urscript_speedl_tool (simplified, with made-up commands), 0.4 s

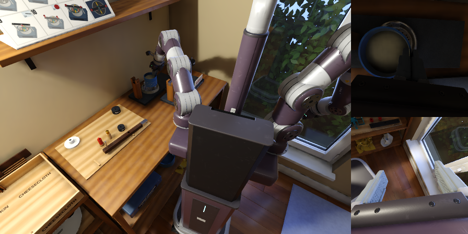R 567 597 629, -14 73 67, 72 -38 58, 94. L -165 690 1133, -30 90 30, 69 -1 73, 6. Base. Camera 848, -1 71 70, 100 2 0

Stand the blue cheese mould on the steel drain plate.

right: speedl(in_tool([-0.001, 0.001, 0.000, 0.00, 0.00, 0.00]), a=5)
right: rq_move(0)
left: speedl(in_tool([0.027, 0.010, 0.025, 0.02, 0.01, 0.01]), a=5)
left: rq_move(255)
set_base([0.000, 0.000, 0.000])
